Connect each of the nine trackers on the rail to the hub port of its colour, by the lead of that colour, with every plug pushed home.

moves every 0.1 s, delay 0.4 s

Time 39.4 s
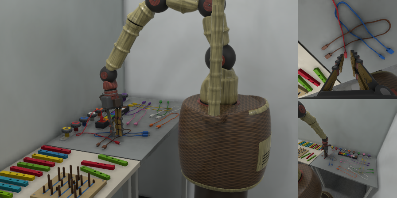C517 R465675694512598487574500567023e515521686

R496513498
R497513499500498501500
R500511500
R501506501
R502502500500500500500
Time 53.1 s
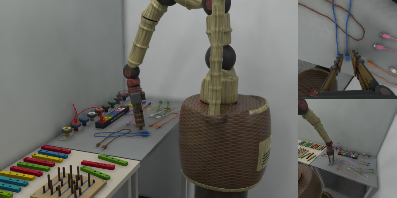C517 R492676722515599501491500600029e526515697

R503510500
R502506500
R501502500
hold
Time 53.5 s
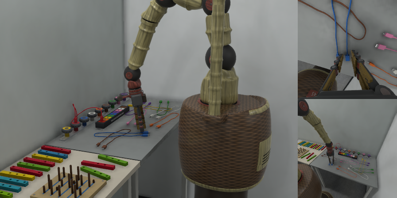C517 R494679722515599501490500600029e525517698

hold
R501501500500500500471
hold
hold
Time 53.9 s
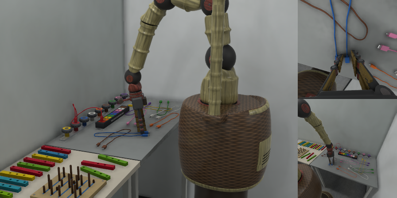C517 R494682722515599502490500599029e523519699

hold
hold
hold
hold
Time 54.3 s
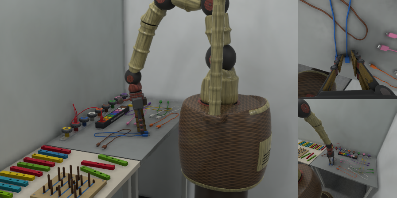C517 R494682722515599502490499600029e523519698

hold
hold
hold
hold
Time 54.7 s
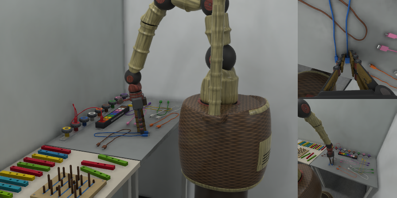C517 R494682723515599502490499600017e523519698

hold
R500485499
R497470499
R490456500
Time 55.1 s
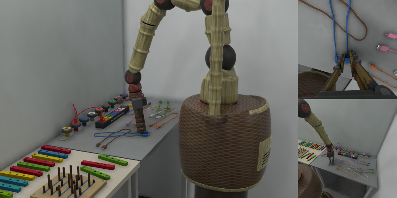C517 R494682723515599502490499600016e523519698

R485452499499500499500
R476450499
R469451500
R463453500
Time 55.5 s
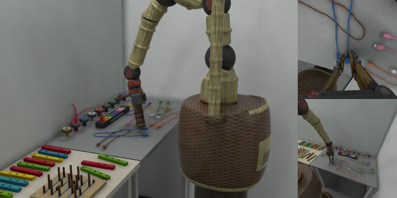C517 R493675722515599502490499599016e526515697

R459455499
R457457498
R457460498
R457463499
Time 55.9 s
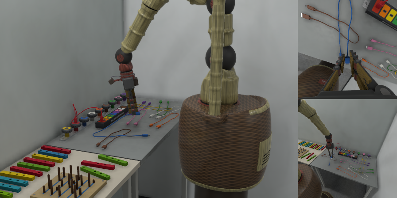C517 R482655722516599502490500599016e530505692

R456464499
R454463499
R454460499
R459457500
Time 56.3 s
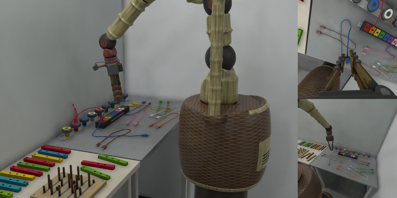C517 R463638721516599502490500599016e527501689

R467453500
R480446501
R493440502
R507440504
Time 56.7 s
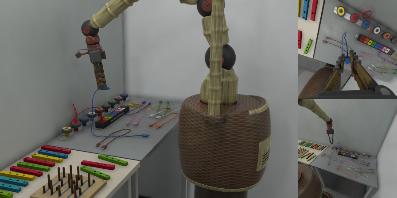C517 R443622720516599502490500600016e520502688

R517443505
R524445506
R529446507
R532448508
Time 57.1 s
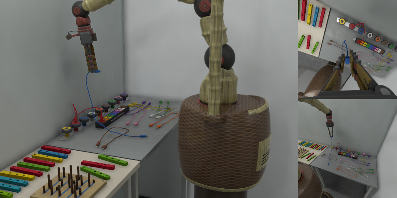C517 R436600721515599502490500599016e519498687

R533450508
R534452508
R534453507
R535453507
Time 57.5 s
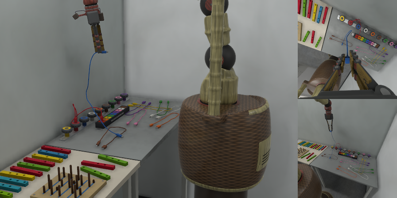C517 R446577723515599502490500600016e531489685

R534455508
R529463507
R522474506
R512485503
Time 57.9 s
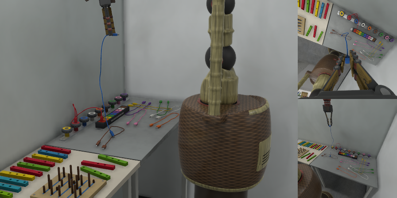C517 R459558726515599501490500600016e543482682

R505493502
R503497501
hold
hold
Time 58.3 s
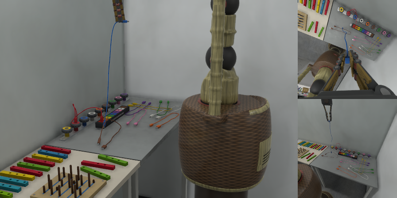C517 R469544729515599501490500599016e552478680

hold
hold
hold
hold
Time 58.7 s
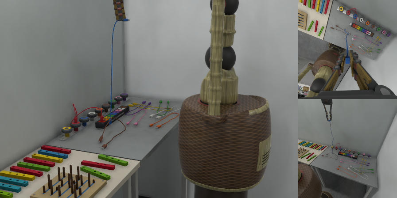C517 R470543729516599501490500600016e553477679

hold
hold
hold
hold
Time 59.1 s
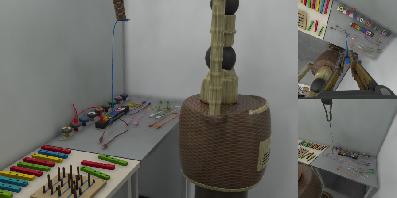C517 R470543729516599501490500600016e553477679

hold
hold
hold
hold
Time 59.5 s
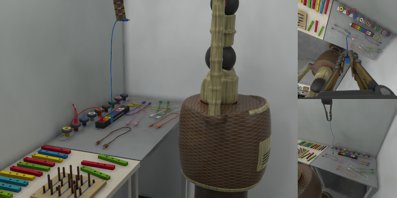C517 R470543729516599501490500600016e553477679

hold
hold
hold
hold
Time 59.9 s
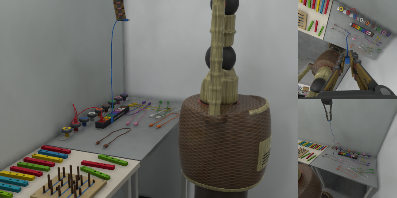C517 R470543729516599501490500600016e553477679

hold
hold
hold
hold
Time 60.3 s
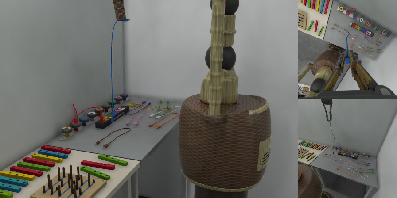C517 R470543729516599501490500600016e553477679

hold
hold
hold
hold
